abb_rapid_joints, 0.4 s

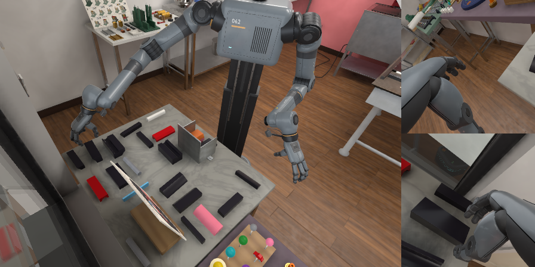R joints 17 54 -22 59 43 -44 36, 557 -612 67, -8 7 -99, 82 -57 -10, 55, tips 17 11 124, 27 83 125, 6 83 124, -13 40 66. L joints -19 19 -22 113 -22 -75 67, 413 292 64, -6 1 -100, -75 -66 4, 96, tips 17 29 114, 31 -121 114, 6 -122 115, -20 -122 112. Torso joints 855. Base. Camera 1138 67 854, -70 -17 -69, -29 95 6
T_ROB_R: MoveAbsJ [16.7,53.7,-22.0,58.9,42.8,-43.8,36.1], vmax, fine, tool0;
T_ROB_R: g_MoveTo 55.3;
T_ROB_R: Set_thumb [17.2,11.0,123.6];
T_ROB_R: Set_index [26.9,83.0,124.6];
T_ROB_R: Set_middle [5.6,82.6,124.3];
T_ROB_R: Set_ring [-13.1,40.1,66.3];
T_ROB_L: MoveAbsJ [-18.8,19.1,-21.9,112.9,-21.9,-75.4,66.7], vmax, fine, tool0;
T_ROB_L: g_MoveTo 96.0;
T_ROB_L: Set_thumb [16.9,28.9,114.2];
T_ROB_L: Set_index [30.8,-121.1,113.9];
T_ROB_L: Set_middle [5.6,-121.9,114.8];
T_ROB_L: Set_ring [-19.5,-121.9,112.0];
Set_torso [854.8];
Set_base [0.0,0.0,0.0];

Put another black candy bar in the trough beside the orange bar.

T_ROB_R: MoveAbsJ [20.2,49.7,-24.1,49.6,43.7,-38.9,32.0], vmax, fine, tool0;
T_ROB_R: Set_thumb [17.2,12.4,123.6];
T_ROB_R: Set_index [26.8,81.6,124.6];
T_ROB_R: Set_middle [5.6,82.0,124.2];
T_ROB_R: Set_ring [-13.3,40.0,66.4];
T_ROB_L: MoveAbsJ [-18.9,19.1,-21.8,112.9,-21.9,-75.3,66.7], vmax, fine, tool0;
T_ROB_L: Set_thumb [16.4,28.6,114.1];
T_ROB_L: Set_index [30.7,-120.4,113.5];
T_ROB_L: Set_ring [-19.7,-122.0,111.9];
